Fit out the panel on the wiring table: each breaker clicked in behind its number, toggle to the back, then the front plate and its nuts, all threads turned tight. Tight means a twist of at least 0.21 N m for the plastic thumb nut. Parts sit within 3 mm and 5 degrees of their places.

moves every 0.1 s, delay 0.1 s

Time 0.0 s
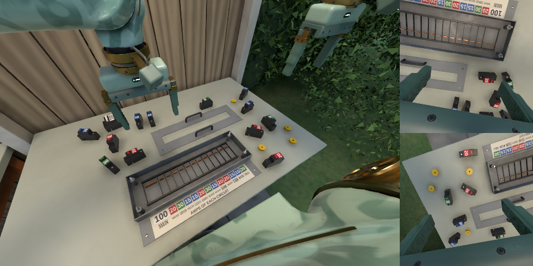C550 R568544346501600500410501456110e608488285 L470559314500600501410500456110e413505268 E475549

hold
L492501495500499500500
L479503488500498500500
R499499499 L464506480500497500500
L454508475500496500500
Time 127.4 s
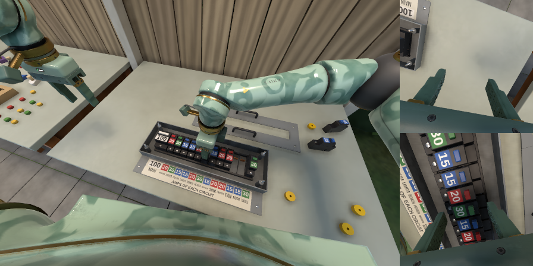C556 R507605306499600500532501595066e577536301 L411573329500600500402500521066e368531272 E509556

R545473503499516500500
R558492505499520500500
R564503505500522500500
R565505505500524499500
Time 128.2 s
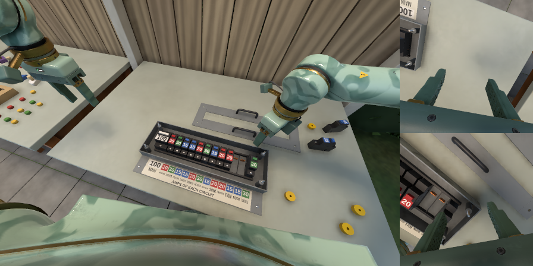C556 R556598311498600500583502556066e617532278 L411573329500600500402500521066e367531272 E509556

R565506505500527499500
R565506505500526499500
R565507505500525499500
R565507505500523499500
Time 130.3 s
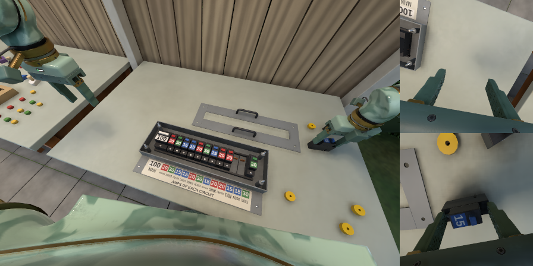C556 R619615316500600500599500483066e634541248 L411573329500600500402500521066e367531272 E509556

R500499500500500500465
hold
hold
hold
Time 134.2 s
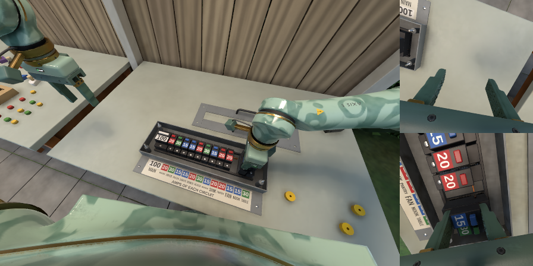C556 R538611296500600499530501595043e608539286 L411573329500600500402500521066e368531272 E509556

R501511499
R500510500
R500511500
hold
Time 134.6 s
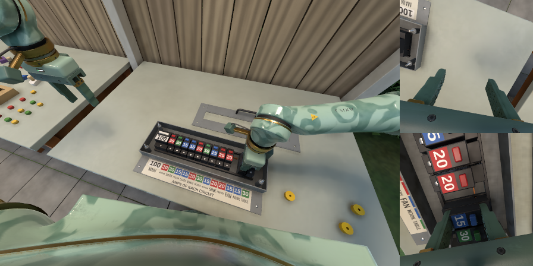C556 R538614296500600499530501595043e608541287 L411573329500600500402500521066e368531272 E509556

R500510500
R500505500
R500500500
R500498500
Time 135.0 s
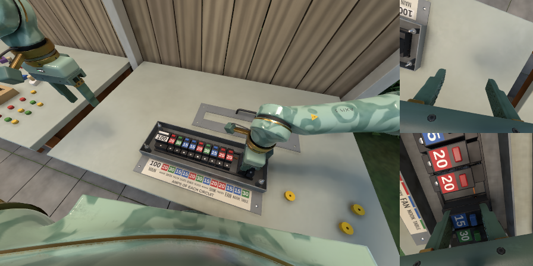C556 R538614296500600499530501595043e608541287 L411573329500600500402500521066e368531272 E509556

hold
hold
hold
hold
R499498500500500500523
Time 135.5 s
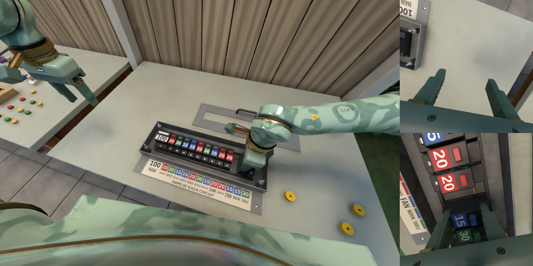C556 R538614296500600499530501595043e608541286 L411573329500600500402500521066e367531272 E509556

hold
R500499499
hold
R501493499
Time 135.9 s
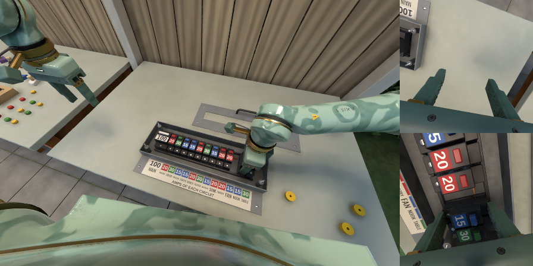C556 R538613296500600499530501595066e608541287 L411573329500600500402500521066e368531272 E509556

R500479500499501500500
R502468501499507500500
R508463502500517500500
R519468507500528500500
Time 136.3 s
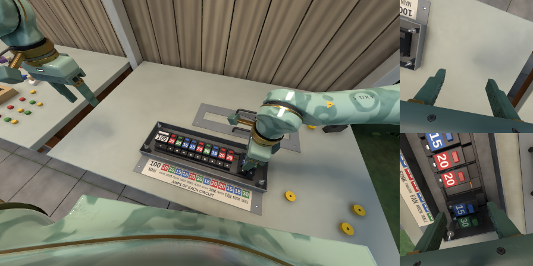C556 R539603296499600499538501593066e609536286 L411573329500600500402500521066e368531272 E509556

R533479513500536500500
R541490516500541500500
R543499516500543500500
R540503516500543499500
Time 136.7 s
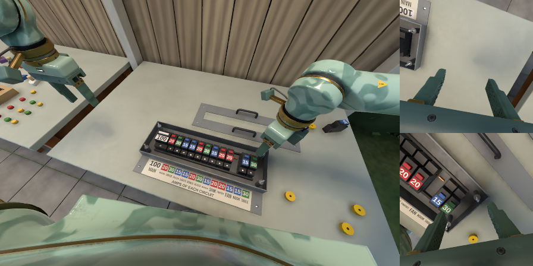C556 R554596302499600499581501558066e619533276 L411573329500600500402500521066e367531272 E509556

R537504515500543499500
R536503514500543499500
R535503513500543500500
R534503514500543500500
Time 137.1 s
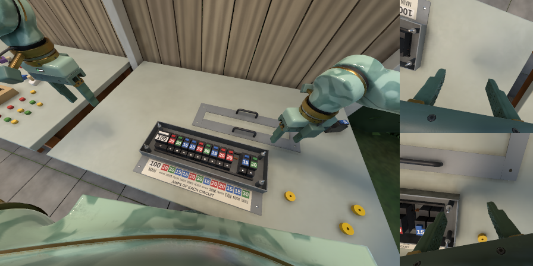C556 R570597309499600500600501495066e627536265 L411573329500600500402500521066e368531272 E509556

R533503513500543499500
R532503513500543499500
R532503512500543500500
R532502512500543500500
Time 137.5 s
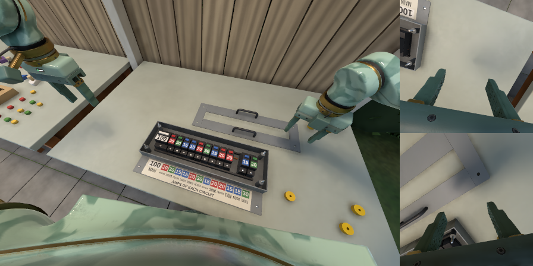C556 R585599315499600500576500435066e630539259 L411573329500600500402500521066e368531272 E509556

R532502513500542499500e503501494
R532503513500542499500e502500496
R533503513500543500500
R533502513500544500500
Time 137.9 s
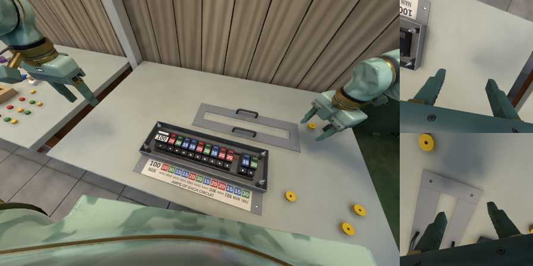C556 R599600321499600500520500402066e631540256 L411573329500600500402500521066e368531272 E509556

R534503513500544499500
R535503514500543499500
R536503514500543500500
R538503515500543500500
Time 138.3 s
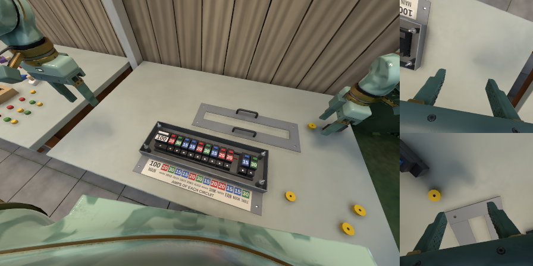C556 R614601327500600499455499411066e631542257 L411573329500600500402500521066e368531272 E509556

R540503515500543500500
R543503516501541499500
R545503518501539499500
R542503517500534499500
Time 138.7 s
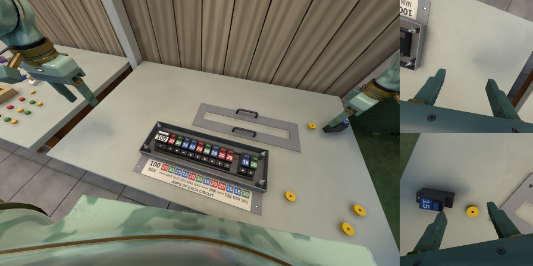C556 R632603334500600500410499456066e629544261 L411573329500600500402500521066e367531272 E509556

R534502514500525499500
R523501510501515499500
R510500504
hold
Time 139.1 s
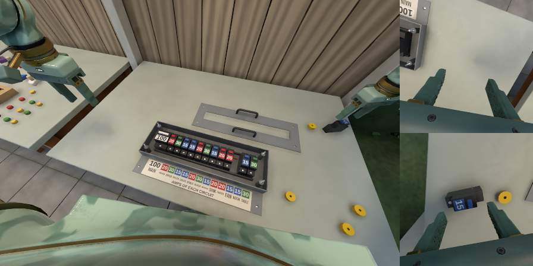C556 R645604339499600499401499488066e623545271 L411573329500600500402500521066e368531272 E509556

hold
R500499500
R500505499500500500500
R500517496500501500500
